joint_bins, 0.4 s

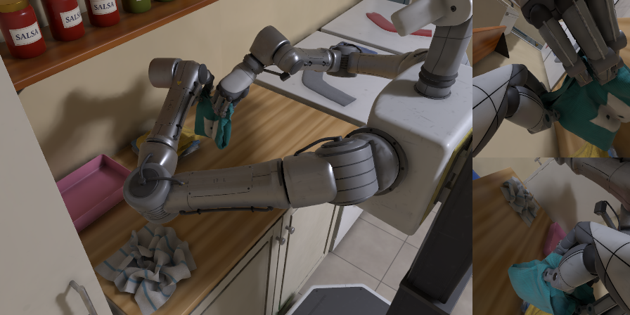R joints 61 32 -50 124 58 -73 -3, 563 69 227, 35 6 -93, 2 100 7, 3, tips 18 45 133, 20 64 135, 7 63 135, -11 58 132. L joints 58 48 -42 108 87 -57 -34, 672 68 227, 32 -22 -92, 2 97 -23, 0, tips 18 -47 132, 20 -65 136, 7 -63 135, -11 -56 132. Torso joints 768. Base. Camera -122 761 915, 51 -54 -67, -73 -68 0

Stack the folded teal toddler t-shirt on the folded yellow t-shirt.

128 128 128 128 128 128 128 0 128 128 128 128 128 128 128 128 128 128 128 128 128 128 128 128 128 128 127 0 128 128 128 128 128 128 128 128 128 128 128 128 128 128 128 128
